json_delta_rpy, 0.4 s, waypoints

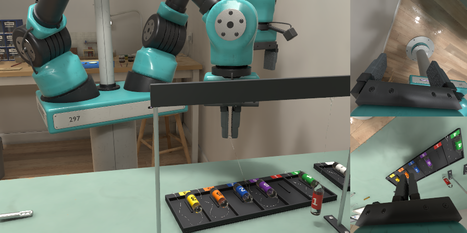R 664 24 121, 3 0 -100, 59 81 2, 6. L 420 298 182, 0 0 -100, 0 -100 0, 94. Camera 1114 -333 329, -84 45 -31, 47 88 -1

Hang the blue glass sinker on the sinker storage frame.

{"right": {"position": {"x": 16.2, "y": 25.0, "z": 40.5}, "rotation": {"roll": 4.4, "pitch": -10.4, "yaw": -30.1}}, "left": {"position": {"x": 0.0, "y": 0.1, "z": 0.0}}}
